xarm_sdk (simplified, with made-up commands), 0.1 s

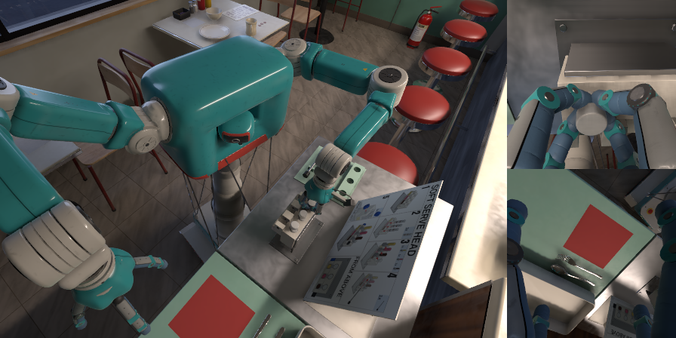R 358 -477 1199, 0 0 -100, 0 100 0, 126, tips 0 -73 123, 72 0 123, 0 72 123, -72 0 123. L 401 35 980, 0 -6 -100, 83 -55 3, 7, tips 0 8 119, 7 0 117, 0 -12 117, -11 0 118. Base. Camera 578 -403 1699, -44 43 -79, 66 75 4
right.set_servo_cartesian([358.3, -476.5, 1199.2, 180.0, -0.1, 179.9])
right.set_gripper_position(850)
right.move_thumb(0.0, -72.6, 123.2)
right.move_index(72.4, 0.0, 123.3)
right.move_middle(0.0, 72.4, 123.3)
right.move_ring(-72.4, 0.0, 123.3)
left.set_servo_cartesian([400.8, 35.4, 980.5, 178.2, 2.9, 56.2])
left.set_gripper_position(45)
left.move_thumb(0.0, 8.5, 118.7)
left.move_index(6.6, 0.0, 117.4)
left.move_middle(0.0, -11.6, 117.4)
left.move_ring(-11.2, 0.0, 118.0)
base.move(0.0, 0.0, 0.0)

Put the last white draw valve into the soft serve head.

right.set_servo_cartesian([359.1, -476.8, 1199.0, 180.0, -0.1, 179.9])
left.set_servo_cartesian([402.4, 35.2, 978.7, 178.0, 2.9, 56.2])
left.set_gripper_position(0)
left.move_thumb(0.0, -10.4, 104.9)
left.move_index(-17.5, 0.0, 96.6)
left.move_middle(0.0, 17.3, 97.6)
left.move_ring(17.5, 0.0, 96.8)
base.move(0.1, 0.0, 0.0)
